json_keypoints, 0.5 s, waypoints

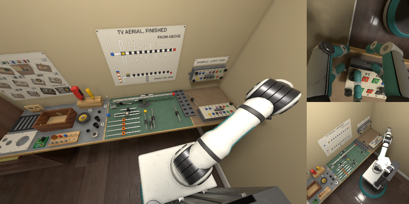R 286 -604 70, 0 0 -100, 69 72 0, 58, tips 0 -40 147, 38 -12 146, 24 33 147, -18 24 143, -38 -12 147. Base. Camera 15 166 758, 63 -14 -76, -23 -97 0
{"arm": {"points": [285.5, -604.0, 190.4, 259.2, -632.5, 70.4, 312.8, -576.3, 70.4], "thumb": [0.0, -40.3, 146.6], "index": [38.0, -12.4, 146.3], "middle": [23.9, 32.5, 146.7], "ring": [-17.9, 23.7, 143.1], "little": [-37.5, -12.5, 146.8]}, "base": [0.0, 0.0, 0.000]}

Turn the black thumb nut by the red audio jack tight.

{"arm": {"points": [313.5, -611.9, 188.4, 282.6, -643.1, 68.4, 344.1, -580.1, 68.5], "thumb": [0.0, -40.7, 146.6], "index": [38.0, -12.5, 146.7], "middle": [23.5, 33.0, 146.8], "ring": [-23.1, 40.2, 147.8], "little": [-37.8, -12.6, 146.9]}, "base": [0.2, -0.3, 0.000]}
